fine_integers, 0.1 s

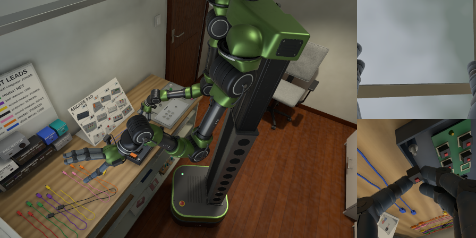R 479 -183 85, 17 37 -91, -71 69 15, 8, tips 0 -13 145, 12 13 147, -12 10 146. L 565 487 564, 87 48 -13, -11 -6 -99, 126, tips 0 75 145, 12 -74 147, -12 -74 147. Base. Camera 277 833 1184, -3 -70 -72, -100 -3 7
47944,-18300,8482,-10449,26025,4160,807,0,-1343,14485,1151,1340,14692,-1151,1008,14566,56532,48748,56435,-15143,8995,-7899,12610,0,7518,14543,1152,-7406,14654,-1151,-7406,14654,0,0,0

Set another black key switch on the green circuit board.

47803,-10392,8828,-10195,26024,4137,0,0,-891,14288,1152,642,14494,-1151,866,14478,56506,48737,56453,-15138,8995,-7907,12610,0,7519,14543,1151,-7410,14652,-1152,-7410,14652,2,-4,-2
